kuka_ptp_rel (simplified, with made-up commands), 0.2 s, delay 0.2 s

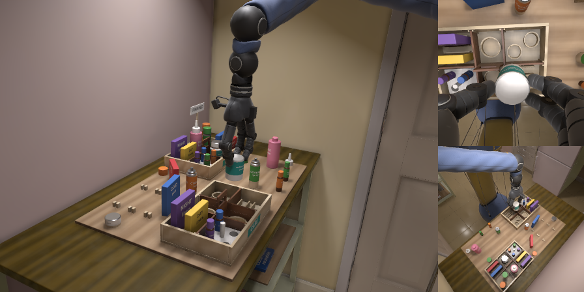R joints 108 36 -120 118 -67 3 -95, 669 -175 211, 2 -1 -100, -11 -99 1, 43, tips 0 -33 176, 15 33 178, -15 32 178. Torso joints 854. Base. Camera 330 689 568, 39 -86 -34, -90 -43 5

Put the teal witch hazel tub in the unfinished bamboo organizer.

PTP_REL {A1 -2.65, A2 -2.23, A3 -1.33, A4 -0.21, A5 1.83, A6 -3.14, A7 -0.92}
GRIP(28.5)
